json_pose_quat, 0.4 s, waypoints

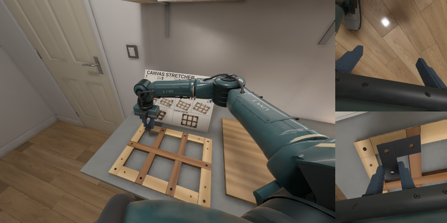R 536 -83 909, -1 0 -100, -61 -80 0, 29. L 21 369 402, 1 -1 -100, -1 100 -1, 110. Base. Head -20 39. Camera 110 -29 1341, 73 -27 -63, -34 -94 0
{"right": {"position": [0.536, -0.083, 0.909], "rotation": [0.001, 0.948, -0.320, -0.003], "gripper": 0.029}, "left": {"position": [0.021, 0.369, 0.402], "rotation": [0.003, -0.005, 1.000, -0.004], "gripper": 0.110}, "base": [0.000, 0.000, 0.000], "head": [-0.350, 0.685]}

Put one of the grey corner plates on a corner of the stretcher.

{"right": {"position": [0.572, -0.041, 0.878], "rotation": [0.000, 0.948, -0.318, 0.001], "gripper": 0.000}, "head": [-0.347, 0.686]}
